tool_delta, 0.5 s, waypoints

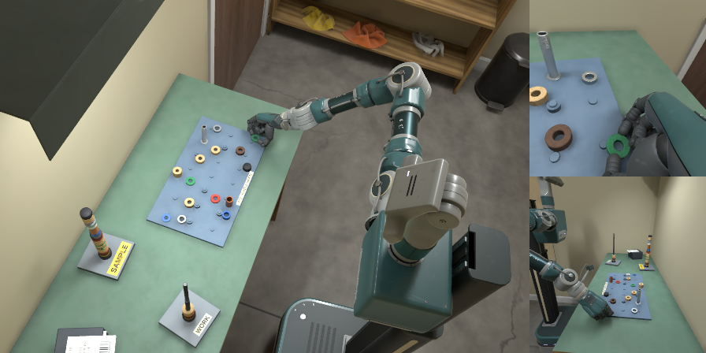R 93 1323 947, -38 88 -29, -59 2 81, 14, tips 17 26 106, 17 66 108, 6 43 72, -10 40 63, -21 39 57. Camera 1332, 8 85 52, 100 -10 0

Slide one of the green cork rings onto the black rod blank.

R537489463504499492486t500506498i501492497m500500495r500500495l500501496
